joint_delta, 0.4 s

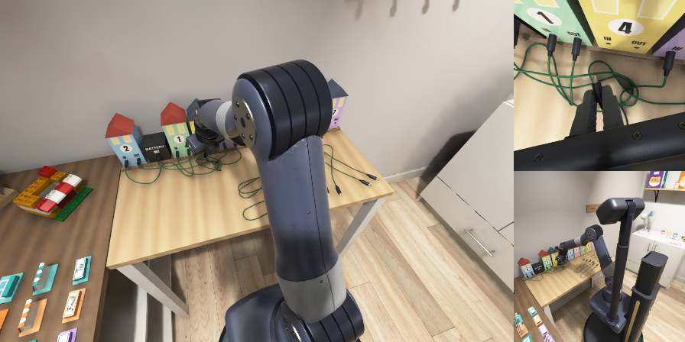R joints -13 33 82 9 40 -18, 598 147 77, 38 19 -91, 43 -90 -1, 11. Torso joints 326. Base. Head -16 48. Camera 17 131 600, 64 -19 -74, -28 -96 0

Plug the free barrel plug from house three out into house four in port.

R455558431312516909489 B500500500
